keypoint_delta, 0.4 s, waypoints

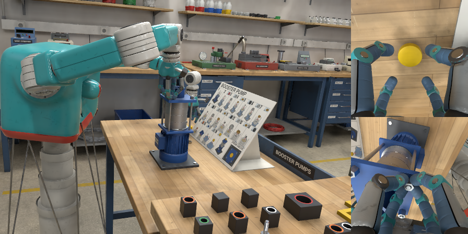R 0 231 1090, 6 99 14, -97 2 26, 8, tips 0 -11 123, 10 0 122, 0 10 123, -12 0 124. L 101 444 1540, 0 100 0, 88 0 -48, 60, tips 0 37 123, 37 0 123, 0 -36 123, -36 0 123. Base. Camera 498, 2 27 96, 100 -7 0

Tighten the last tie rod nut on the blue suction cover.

R500500499480503489520498512t500515492i481499488m499479486r523499485 L500500500496499503504499498t500499500i500500500m500500500r500500500 B500500500
